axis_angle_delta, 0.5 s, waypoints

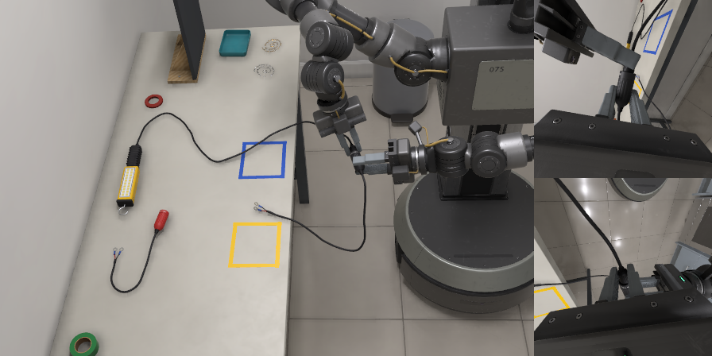R 354 -421 135, 18 31 -93, -22 94 27, 16. L 407 -407 134, -5 -99 -16, -3 17 -99, 24. Camera 1454 -429 1348, -64 -12 -76, -6 99 -10

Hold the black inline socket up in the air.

right position: -1.6 -0.4 0.0; rotation: 0.13 0.21 -0.97 0.1; gripper: 0.0
left position: -0.1 0.0 0.0; rotation: -0.37 0.27 0.89 0.1; gripper: 0.0
